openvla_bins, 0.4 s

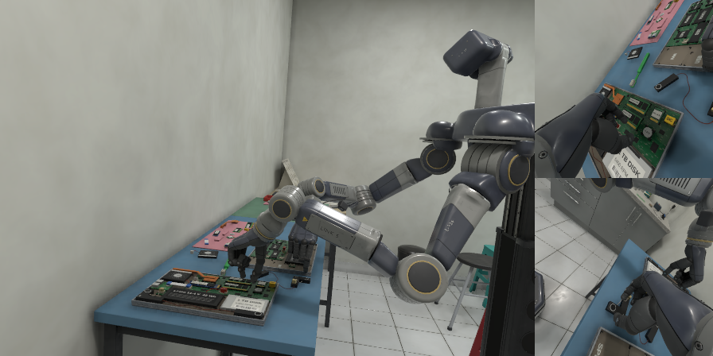R 112 251 1033, -7 99 11, -21 10 -97, 15, tips 15 26 124, 16 68 125, 6 44 74, -10 40 66, -22 39 60. L -48 243 904, -7 99 13, 76 14 -64, 11, tips 15 -29 125, 15 -65 126, 6 -44 74, -10 -40 66, -21 -39 60. Base. Camera 404, 7 -99 -11

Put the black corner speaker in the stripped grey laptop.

125 150 129 128 128 128 41 128 128 128 128 128 128 128 128 128 128 128 128 128 128 128 128 128 128 128 128 128 29 128 128 128 128 128 128 128 128 128 128 128 128 128 128 128 128 128 128
